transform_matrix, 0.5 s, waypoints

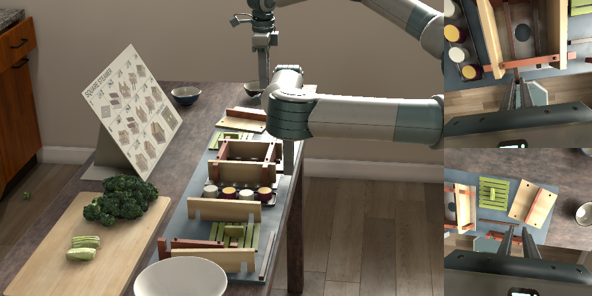R 645 -286 164, 0 0 -100, 0 -100 0, 22. L 533 30 41, 0 0 -100, 0 -100 0, 10. Base. Camera 303 1793 976, 20 -88 -44, -98 -20 -5
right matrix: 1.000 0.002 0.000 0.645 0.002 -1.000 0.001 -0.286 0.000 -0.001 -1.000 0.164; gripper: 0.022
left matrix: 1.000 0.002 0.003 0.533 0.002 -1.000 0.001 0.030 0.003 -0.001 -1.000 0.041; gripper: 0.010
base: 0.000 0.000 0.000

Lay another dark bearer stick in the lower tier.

right matrix: 1.000 0.002 0.000 0.645 0.002 -1.000 0.000 -0.286 0.000 0.000 -1.000 0.164
left matrix: 1.000 0.002 0.005 0.545 0.002 -1.000 0.001 0.030 0.005 -0.001 -1.000 0.040; gripper: 0.000
base: 0.000 0.000 -0.001
